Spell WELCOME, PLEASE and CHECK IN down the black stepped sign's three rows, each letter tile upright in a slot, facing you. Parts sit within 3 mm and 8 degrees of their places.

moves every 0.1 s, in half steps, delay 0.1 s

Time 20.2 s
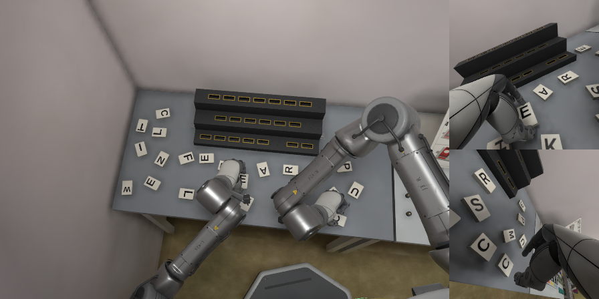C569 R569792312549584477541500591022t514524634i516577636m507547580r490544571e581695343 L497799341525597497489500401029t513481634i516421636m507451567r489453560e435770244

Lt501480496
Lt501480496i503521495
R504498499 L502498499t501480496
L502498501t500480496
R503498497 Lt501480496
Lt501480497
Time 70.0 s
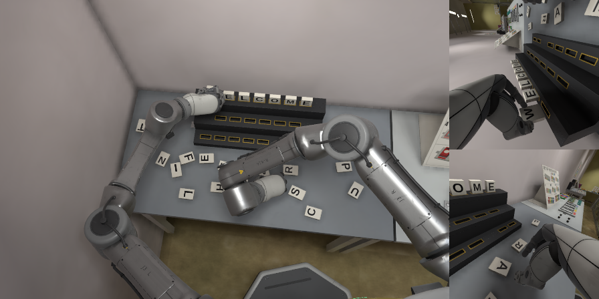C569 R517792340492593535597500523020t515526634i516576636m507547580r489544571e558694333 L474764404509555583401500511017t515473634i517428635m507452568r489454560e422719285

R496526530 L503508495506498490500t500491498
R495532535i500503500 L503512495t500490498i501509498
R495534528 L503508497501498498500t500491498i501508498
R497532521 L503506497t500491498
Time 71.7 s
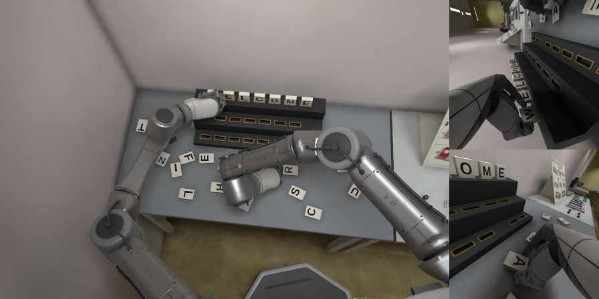C569 R515805349491593535597501523019t515526634i516575635m507547580r489544571e557704332 L474769404510554583401504509020t514475634i516426635m507452568r489454560e424725284

Rt501507498i501494498m500500499 L499498473
R504500499t501515496i502487496m500500496r500500497 L500498477
Rt502522494i503481494 L501496487499504502500i500499500m500501504r500501503
R504496499t501517496i502485496m500500496r500500497 L499490480496518507500m500502507r500501505
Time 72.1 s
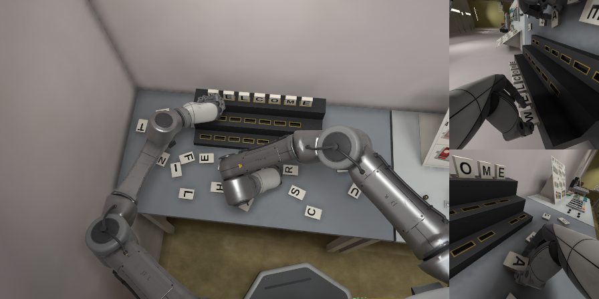C569 R515805349491593535597501523017t515527634i517573635m507547579r489544571e557704332 L473769400510554583401504509019t514475634i516426635m507452568r489454560e421725281

R504492499498500501500t501510498i501491498m500500497r500500497 L496484460492536517500m500501509r500501506
R504484501487504512500t500508498i500493498m500500497r500500497 L492486430484554527500i500499500m500502505r500501506
R507476502472508528500t500508498m500500497r500500497 L489490404478566535500m500501504r500501506
R511464512460512544500t500509498i501491498m500500497r500501497 L488502385473570538500m500500502r500501505
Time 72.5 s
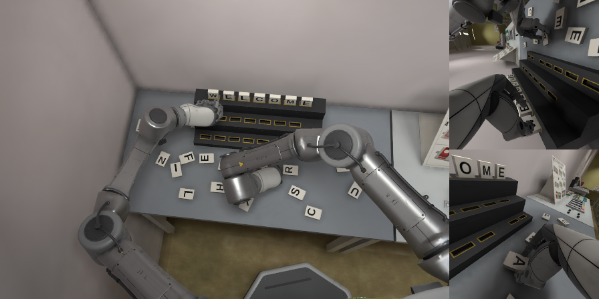C569 R515804349489594531598504522016t515528634i517573635m507547574r489544566e560703333 L473768392522560577405494531019t515474634i516425635m507454576r489455566e419716282

R512454515452516552500t501511498i502489498m500500497r500501497 L489514379470568543500m500498503r500501503
R511446520447522557500t501513497i502487497m500500497r500501497 L490526376467564546500m500499502
R512446522447526559500t501515496i502485496m500500497r500501497 L490534374466562550500
R511446526450530561500t501517495i502483495m500501497 L490542374466558552500m500500501
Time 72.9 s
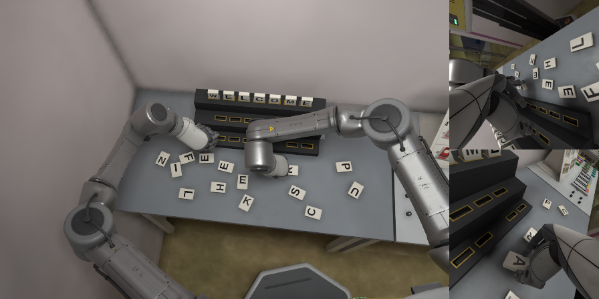C569 R515795350460591504592540503016t515528634i517573635m507547571r489545563e586700344 L470772367531580551434480573019t515474634i516424635m507453579r489456571e417702284

R511446526454534560500t501519495i502481495r500501499 L491544380465556557500
R512448528456538559500t501519495i503481495 L492548392464552561500
R512452528458542559500t501519495 L493548409467548564500e565476574
R510456530459546556500t501519495 L492546430469542564500
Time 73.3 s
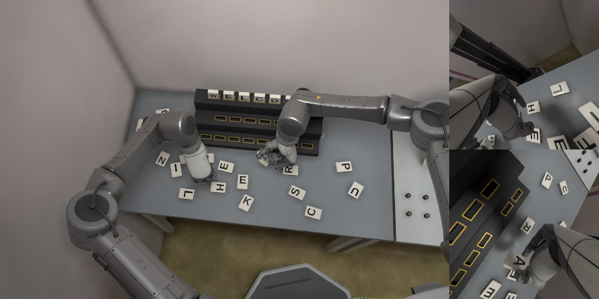C569 R515784355426567491565568465016t515529634i516573635m507548568r489546561e614709346 L467782342510597522476481595019t515474634i516424635m507453580r489456571e421694290

R508460531460548554500t501519495 L491538451473538561500
R508464529462552553500t501519495 L492530471478528551500
R505468528464556551500t501519495 L495520487485520539500
R503474528465560547500t501519495 L498508494492510523500
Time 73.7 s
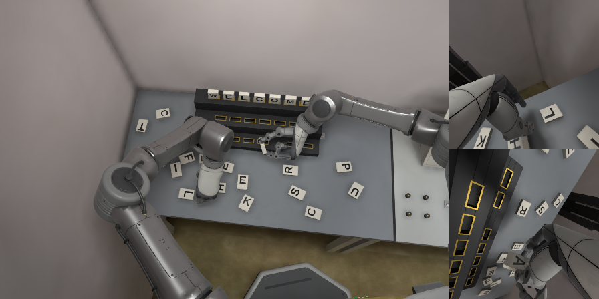C569 R516774362406534506521569431016t515528634i517573635m507548568r489546561e632724339 L464791330474596506507496600019t515474634i516424635m507453580r489456571e436693303

R501480527464562545500t501519495
R499486527466564542500t501519495
R498492525468566537500t501519495
R496496526469570533500t501519495
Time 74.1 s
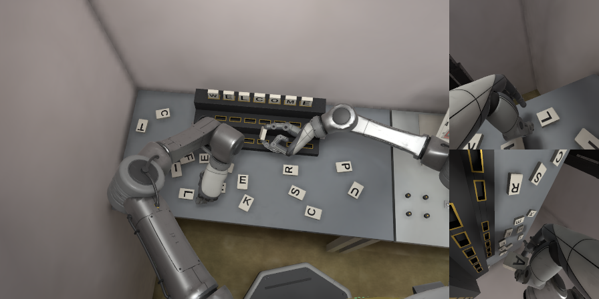C569 R516769370410512541469548418016t515529634i517573635m507548568r489546561e642741328 L463792330465593504511500599019t515474634i516424635m507453580r489456571e441694307

R496502526468572529500t501519495
R495506526470572527500t501519495
R492510525471574522500t501519495
R490512525470576518500t502519495e463490524
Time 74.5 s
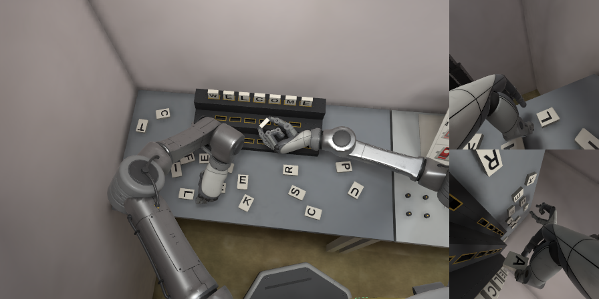C569 R516770378438510578425520437016t515529634i517573635m507548568r489546561e643752320 L463792330465593504511500599019t515474634i516424635m507453580r489456571e441694307

R490514523471576516500t502519495e443494527 L499500498
R492522519471572510500t502519495
R494520516474566505500t502519495
R495516512478554502500t502519495
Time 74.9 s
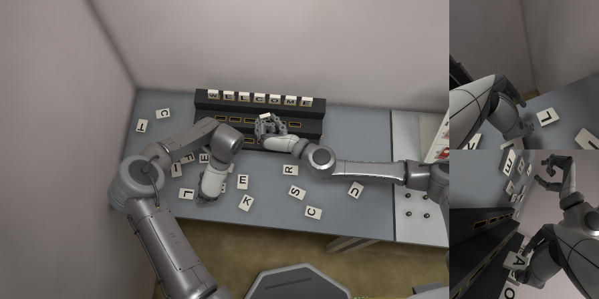C569 R516774384482524595402501481016t515529634i517573635m507548568r489546561e634751324 L463792330465593504511500599019t515474634i516424635m507453580r489456571e441695307

R496510507484540500500t502519495
R499504502492524500500t502519495
Rt502519495
Rt501515496i501484495r499501499
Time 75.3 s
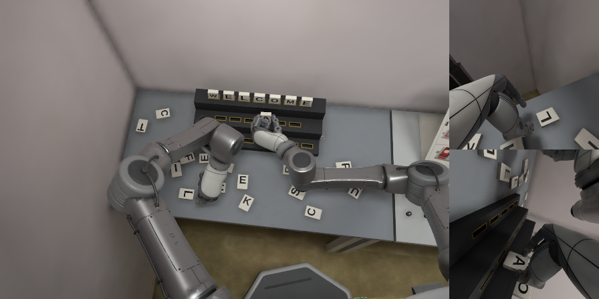C569 R516777387509535593400500510016t515529634i517573635m507548568r489546561e622754324 L463792330465593504511500599019t515474634i516424635m507453580r489456571e441695307

Rt501509498i501490498
Rt501507498i501492498
hold
R499498498
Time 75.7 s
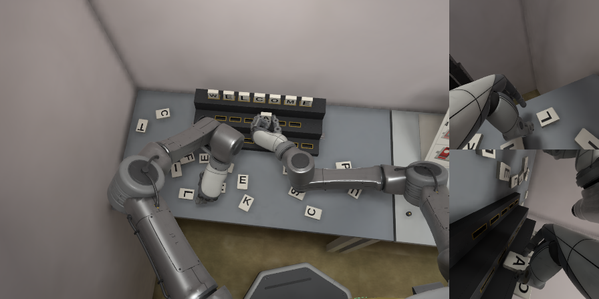C569 R516777386510535593401500511017t515528634i517573635m507548568r488547560e621755324 L463792330465593504511500599019t515474634i516424635m507453580r489456571e441695307

Ri500493498
R499496498
hold
hold
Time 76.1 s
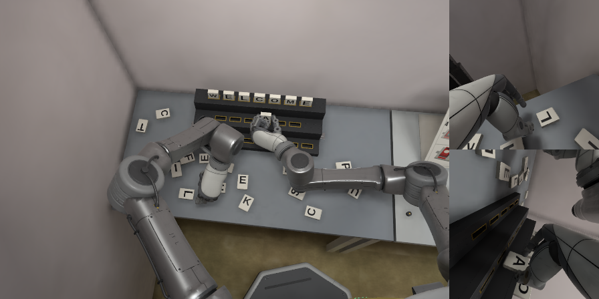C569 R516777386510535593401500511017t515527634i516573635m507548568r488547560e621755324 L463792330465593504511500599019t515474634i516424635m507453580r489456571e441695307

R501498498
R501502498498500501500 L491504498t499504500i500496500
R501508498 L475518500500502500500
R501510498499500502500 L465530501
R501510496 L466532503
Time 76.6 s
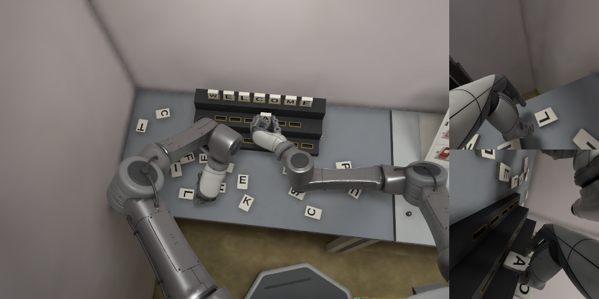C569 R516778386510536593401500511017t515528634i516573635m507548568r488547560e621755324 L461794330465593504512500599023t514477634i516421635m507453580r489456571e440695307

R501508498 L474532503
R501508498 L482530501
R502506499 L489526499
R501506498 L496520499
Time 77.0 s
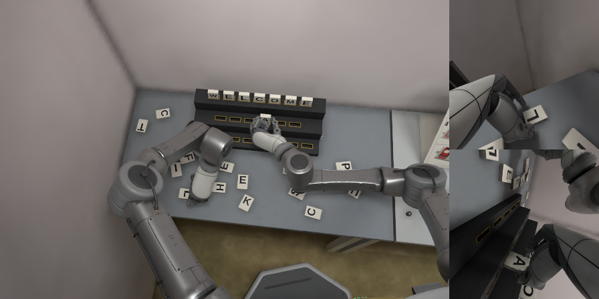C569 R516780386510537593401499511017t515528634i516573635m507548568r488547560e621756323 L454801331465594504512501599025t514478634i516420635m507453580r489456571e439700306

R501504498 L499514498
hold
hold
hold
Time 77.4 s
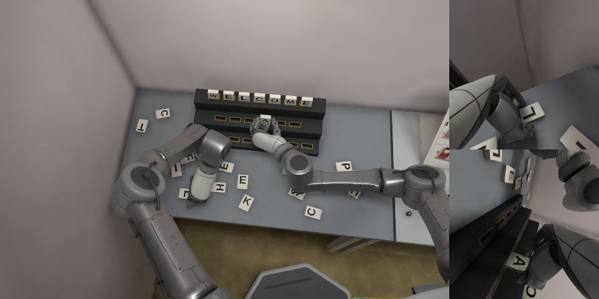C569 R516781386510537593401499511017t515528634i516573635m507548568r488547560e621757322 L454804331465593504512500599025t514478634i516420635m507453580r489456571e440703306

R501506498t500504499i501496499e497494505 L501500498t501497500i500503500
R501512498t500499500i500499500e497498503 Lt501495500i500505500
Ri500501500e498500501 L502502499
R501500496 Lt501496500i500505500
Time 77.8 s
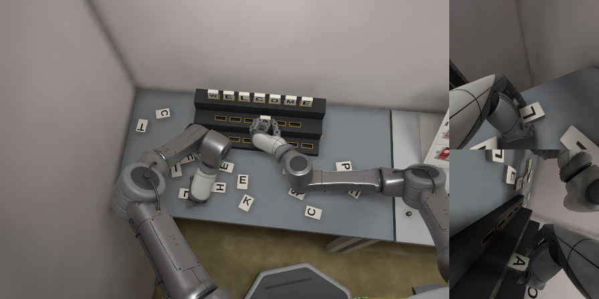C569 R516783386510537593401499511018t515527634i516574635m507548568r488547560e621756323 L454805331465593504512500599022t514476634i516422635m507453580r489456571e440703306

R500496484 L501500498i500505500
R499496471498498499500 Lt501497500i500505500
R499488463488490493500t500501500i500499500 L501498496i500504499
R502480460474482486500m500499504r500498504 L501496498t501489498i502510497m500500497r500500498
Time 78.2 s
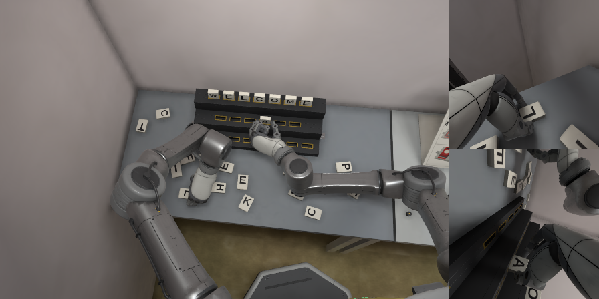C569 R515783383509537592401499510019t515526634i516575635m507548568r488547560e621757322 L454805331465593504512500599018t515474634i516426636m507453580r489456571e440703306

R505476449459474478500t500500501i500501500m500498507r501497507 L501494498t501483496i502516495r500500497
R510476435447466471500t500499500m500498508r501498508 L502490499502498499500t501489498i501509498m500500496r500500497
R516482426440462468500t500499500m500498505r501499507 L502476501512488489500t500492498i500506498m500500497r500500497
R519490425437462467500m500499504 L506460507522476474500t501492498m500500497r500500497
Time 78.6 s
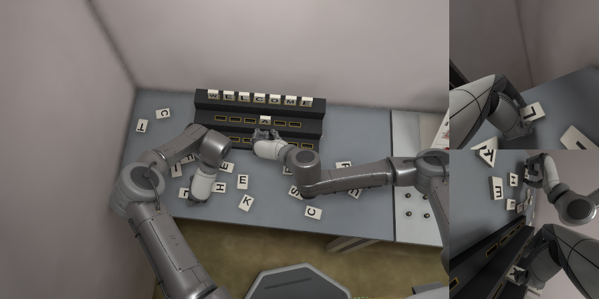C569 R516780373501559581401514491018t515526634i516575635m507546574r489544566e626743332 L454804331465594504512500599016t515473634i517428635m507453577r489456568e439702306

R522498426439464466500m500500502r500499503 L514444521532464458500t500491498i501508498m500500497r500500497
R524502427440464468500m500500502 L527432540540456448500t501490498i502511498m500500497r500500497
R526510433440466468500m500501502 L542428564543452445500t501488497i502513497m500500497r500499497
R528516441440466468500 L556430578543450443500t501486496i502515496m500500497r500499497
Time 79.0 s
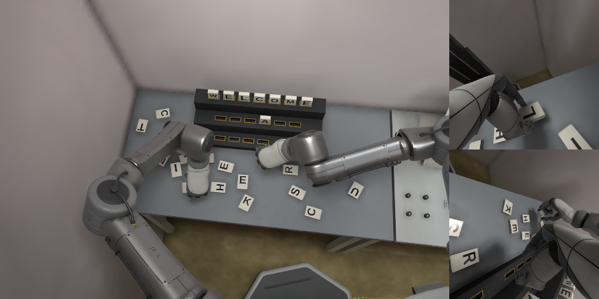C569 R520781356500586551413525457019t515526634i516576635m507545578r490543571e627717342 L458794337487597519486479597016t515473634i516427635m507453573r489456565e425695294

R529522447437464467500 L565436590543450445500t501483496i502516496m500500497
R529526451436462467500m499501501 L569442598543452445500t501482495i502518495m500499497r500499498
R524526458438464469500m499501501 L573452603545452445500t501482495
R520526468443466472500 L573462603545452445500t501482495r500499499
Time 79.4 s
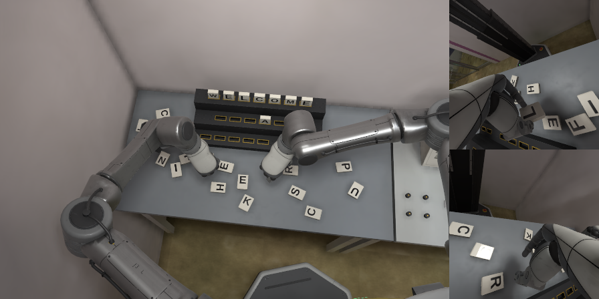C569 R526787344513598514434519428019t515526634i516576635m507546579r489543571e617707346 L471781356511588547444466576016t515472634i517428635m507453569r489455562e417697284

R517522477452472475500 L572474599547452444500t501482495m500499499r500499499
R511516487466480480500 L566484592547452444500t501482495
R507510494480488489500 L555500576546452447500t501482495
L541510560541456450500t501482495
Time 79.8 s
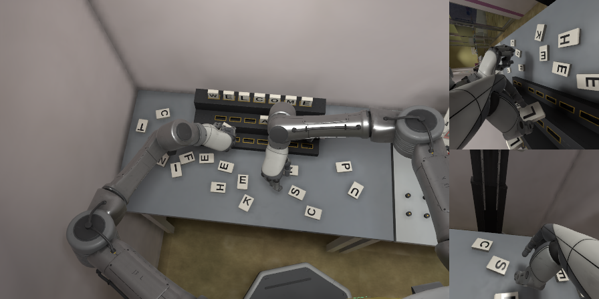C569 R530791338529595486452502412020t515526634i516576635m506547580r489543571e602714345 L486774378519563576412477542016t515472634i516428635m507451568r489454560e416713280

R505498497499500498500 L527518538535464460500t501482495
R503498497 L514520521527472470500t501482495
L506514509516482483500t501482495
Lt501482495
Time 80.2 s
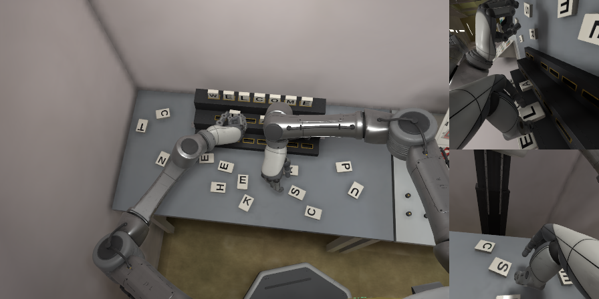C569 R530792338532593483454500411020t515526634i516576635m506547580r489543571e600716344 L491776389512539591401498514017t515472634i516428635m507451568r489454560e423741271

L502500499504498499500t500485496i502515496
Lt500491498i502509498
Lt499493499i501507499
Lt499493499
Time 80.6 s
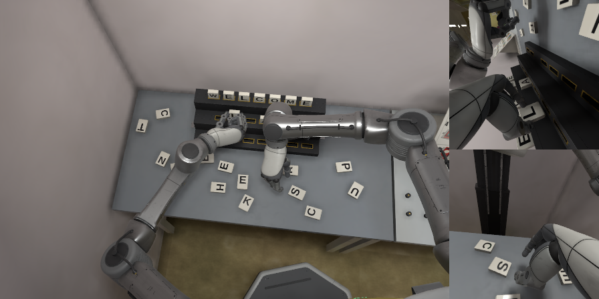C569 R530792338532593483454500411020t515526634i516576635m506547580r489543571e600716344 L491777389510536593401500511017t515472634i516427635m507451568r489454560e425745269

Lt499493498i501507498
Lt499492498
R504498499 Lt499492498
Lt499492499
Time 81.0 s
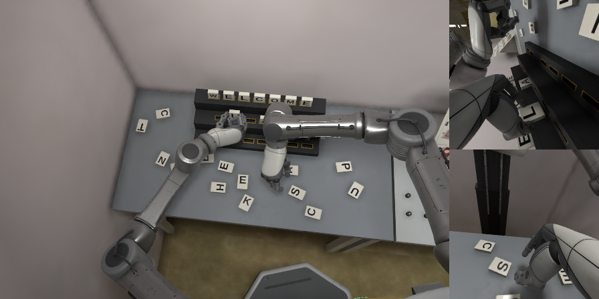C569 R530792338532593483454500411020t515526634i516576635m506547580r489543571e600716344 L491777389510536593401500511018t515473634i516427635m507451568r489454560e425746269

R503498497 Lt499492499
Lt499492499
Lt499492498
R511506493t499496500i500504500 L503500497t499492498
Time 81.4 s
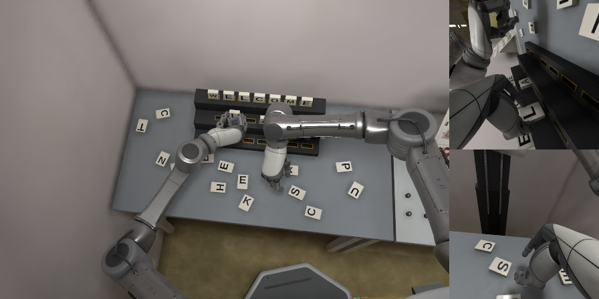C569 R530792338532593483454500411020t515526634i516576635m506547580r489543571e600716344 L491777389510536593401500511018t515473634i516427635m507451568r489454560e425746269

R527518485500498500500 L503504497500498500500t499492498
R536530480i500503500 L503506497499498498500t499493498
R537532482500498500500 L504506499t499493498
R527532485 L504506499t499492499
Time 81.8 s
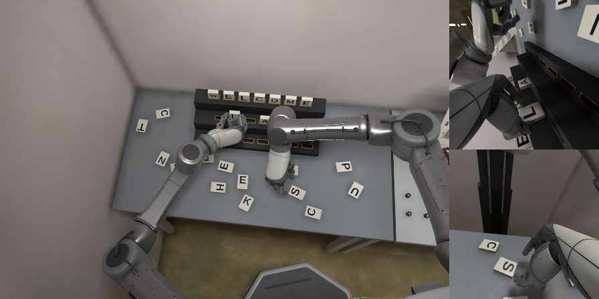C569 R534796336532593484454500411025t514522634i516580635m506547580r489543571e604718344 L491778389510536593401501510018t515473634i516427635m507451568r489454560e425747269

R520532489 L502506499t499492499
R513528493500498500500 L501506498t499492499
R509522494 L501506498t499492498
R505514497 L503504497t499492498
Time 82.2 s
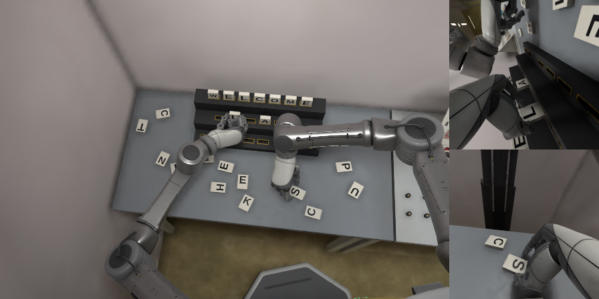C569 R538803333532593484455500411025t514522634i516580635m506547580r489543571e606722343 L491780389510536593401501510018t515473634i516427635m507451568r489454560e426748268

Lt499492498
Lt499492498
Lt499492498
Lt499492498
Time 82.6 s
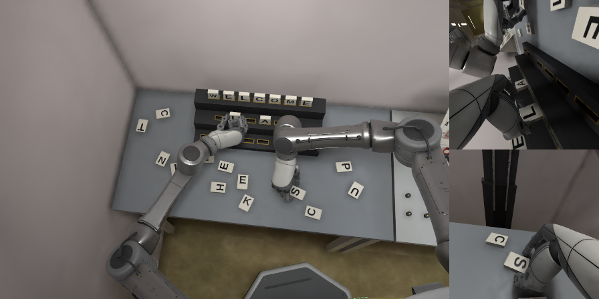C569 R539805333532593484455500410025t514522634i516580635m506547580r489543571e606723342 L491781389510536593401501510018t515473634i517427635m507451568r489454560e427749268

R502500499t501504500i500497500 L502502499t500496499i501504499
Rt501505500i500496500 L502508499t500500501i500501500
R501502498 L501510498t500501500i500499500
Rt501504500i500496500
Ri500496500 L501498489
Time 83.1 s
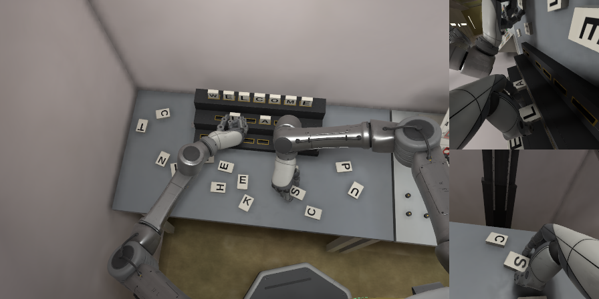C569 R539805333532593484455500410020t514526634i516577635m506547580r489543571e606723342 L491782389510536593401501510020t514474634i517426635m507451568r489454560e428750268

Rt501503500i500496500 L500496477
Rt501504500i500496500 L498492468493498496500t500499500i500501500
R503498497 L494484462478498485500m500500501r500500501
Rt501511497i501490497m500500498r500501498e496496501 L487478460460496475500i500499500m500501506r500502505
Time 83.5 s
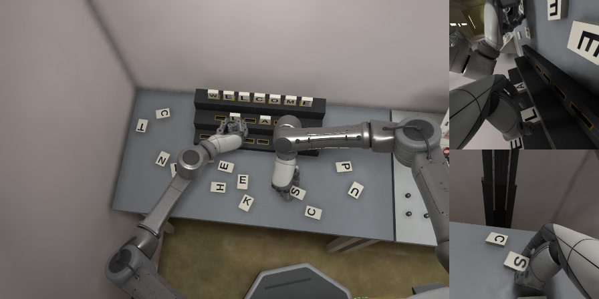C569 R539805333533593484455501410018t515526634i517574636m506547580r489543571e606723342 L491782385510538592400503509019t515474634i517426635m507451568r489454560e425749265

R501496498t501517495i502484495m500500496r500500497 L478476456444492467500m500502508r500501506
R502484499508506506500t500510497i501490497r500500497 L467480455435488465500t500501500m500502508r500501506
R502468501522514513500t500507499i501493499m500500497r500500497 L460486457433484466500m499500506r500501506
R504450514539524521500t500508498i501492498m500500497r500500497 L458492459434478468500m499500502
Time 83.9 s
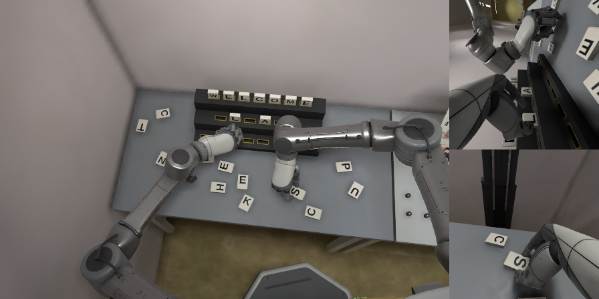C569 R539804333531594485454501411016t515528634i517573635m506547576r489543568e608721343 L486780376516565574403525498018t515474634i517425635m507453575r489455566e415733265

R501434527551532528500t500508498m500500497r500500497 L455498464434474468500m500500502r500501503
R495426545556538533500t501510498i501490498m500500497r500500497 L454506469435472472500m500500502r500500502
R489426561559540534500t501513497i501488497m500500497r500501497 L456514472435468474500r500500501
R486432572559538534500t501515497i502486497m500500497r500501497 L457518478438464475500m500499502
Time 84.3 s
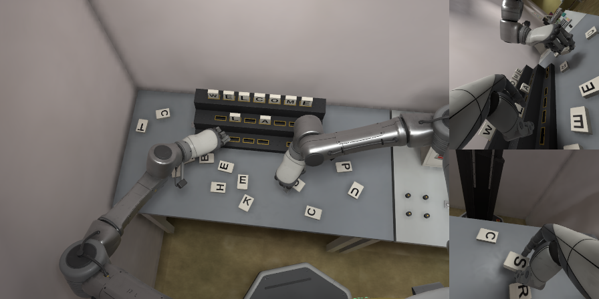C569 R537792340514598513435519426016t515528634i517573635m507547573r489544565e626709344 L477781367524588541414539466019t514474634i517425635m507454578r489456571e410718266

R482438581561536534500t501516496i502484496m500500497 L462522481440460475500
R482448588561538536500t501518495i502482495m500501497r500501498 L469524483440458476500
R480458590561538536500t501518495 L476524486442454478500
R482470589563538535500t501519495i502480494r500501499 L484524488447454481500
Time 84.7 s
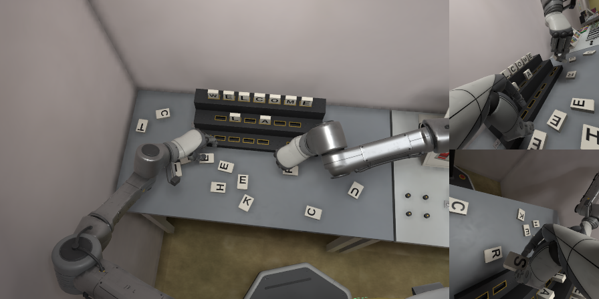C569 R533779359501587550413526457016t515528634i517573635m507547569r489545562e638711341 L469786362535593508436530430020t514474634i517425635m507453580r489456571e409710268

R483482585563538533500t502519495m500501499r499502499 L493524489452454482500
R486498574560538532500t501519495 L500520492459460486500
R491510560558534530500t501519495 L505514495470468489500
R496520540550528524500t501519495 L505508497481478492500
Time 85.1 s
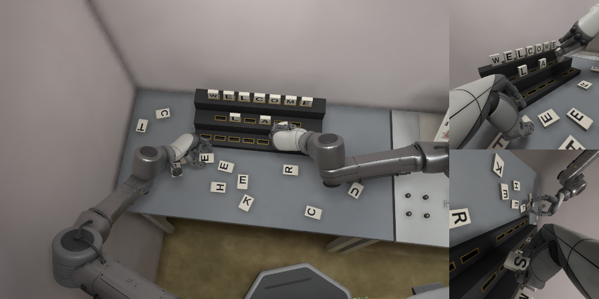C569 R529774378502560580401515492016t515528634i516573635m507549568r489547560e638734333 L467791359549587489465507407020t514474634i517425635m507453580r489456571e409705271

R500522525540522518500t501519495
R503516512526514512500t501519495
R503508503514508507500t501519495
Rt501516496i503484496
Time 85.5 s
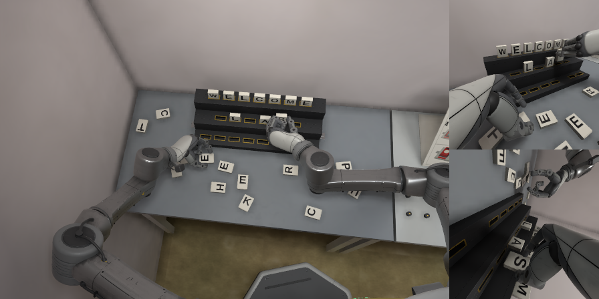C569 R528776385509538592400501510016t515528634i516573635m507549567r488547560e634754322 L468792359553584486475500403020t514474634i517425635m507453580r489456571e410704272

Rt500510498i502490498
Rt500508498i502492498
R503504497502498501500t499508498i501491498 L515506496t499504500i499496500
R503510495505498503500t500509498 L535518491
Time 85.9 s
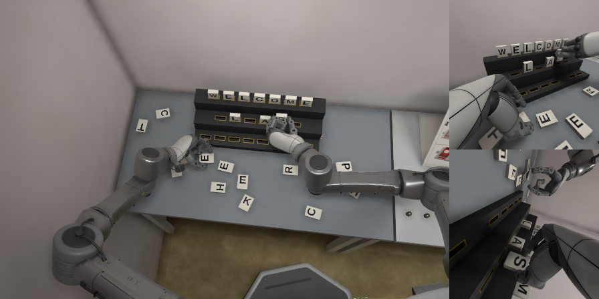C569 R528777385510536593401500511017t515528634i517573635m507549567r488547560e633756321 L468792359553584486475500403020t514474634i517425635m507453580r489456571e410704272

R503514497t500509498 L548528487
R503512497t500509498 L546532488i500499500
R503508497501500502500t500509498 L535532491
R501508498t500509498 L527532491
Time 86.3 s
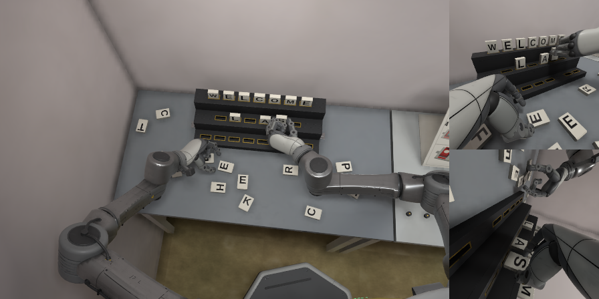C569 R528779385509534594401498510017t515528634i517573635m507549567r488547560e634758318 L476797357553584486474500403025t514478634i516421635m507453580r489456571e411709273

R502506499498500501500t500509498 L517526493
R502506501496500501500t499509498 L511520495
R502502501496500501500t499509498 L506514498
Rt499509498
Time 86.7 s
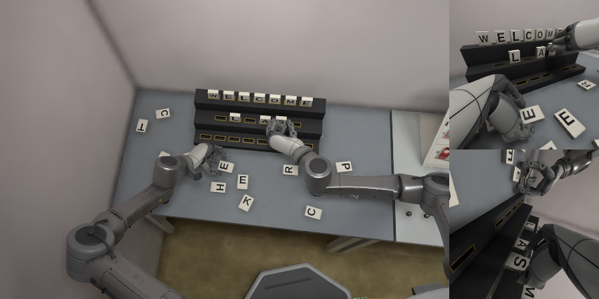C569 R528781385509535593401498510017t515528634i516573635m507549567r488547560e633759318 L479803356553584486474500403026t514478634i516421635m507453580r489456571e413714274

R503498497t499509498 L501500498
Rt499509498
Rt499509498
R502498499t499509498e501480518
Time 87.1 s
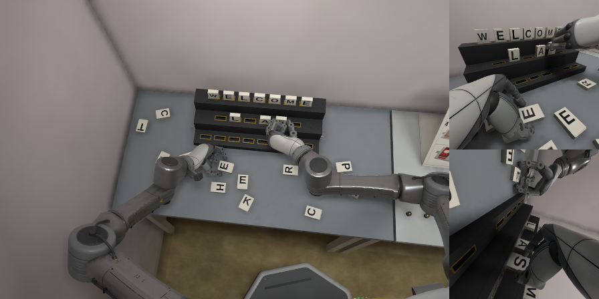C569 R528782385509536593401498510017t515528634i516573635m507549567r488547560e634759318 L480804356553584486474500403026t514478634i516421635m507453580r489456571e413715274

Rt499509498e502452541
R502498499t499510498i501490498e500432554
Rt500512497i502488497e496424557
Rt500514497i502486497e491424554
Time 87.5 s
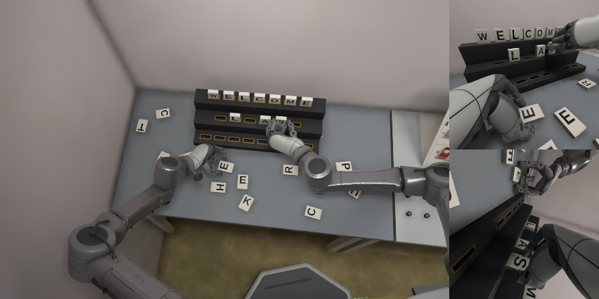C569 R528782385509536593401497510017t515528634i516573635m507549567r488547560e634751324 L479804356553584486475500403026t514478634i516421635m507453580r489456571e413715274

Rt500516496i502484496e486424549
Rt500519495i502481494e486444535
Rt500520495i502480494
Rt500517496i503483495
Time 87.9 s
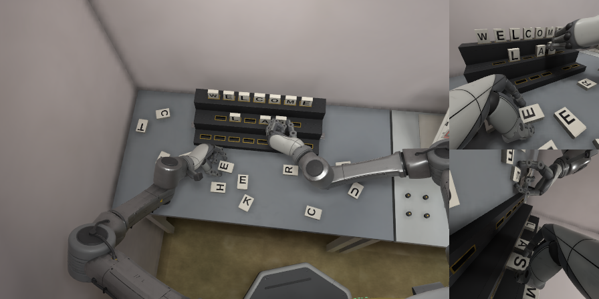C569 R528782385509536593401497510017t515528634i516573635m507549567r488547560e632737334 L479804356553584486474500403026t514478634i516421635m507453580r489456571e413715274

Rt499511498i502489498
R504498499498500501500t499509498i502492498
Rt499507498i501493498 Lt500499500
R504504499t499503499i500497499 Lt501496500i500504500
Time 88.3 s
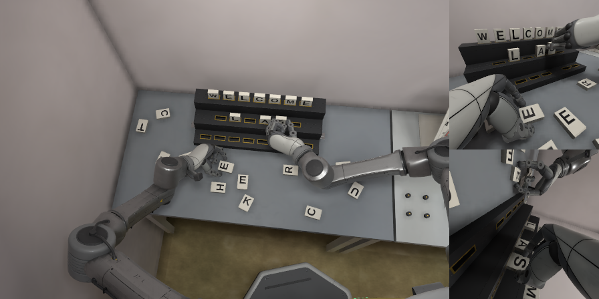C569 R528782385509536593401497510017t515528634i517573636m507549567r488547560e632736334 L479804356553584486474500403026t514478634i516421635m507453580r489456571e413715274

R501510498t500499500i500499500 L502500499
R501510498i500499500 L502502499t501496500i500504500
R501502496t500499500i501500500 Lt501496500i500504500
R500498485t500499500 Li500504500
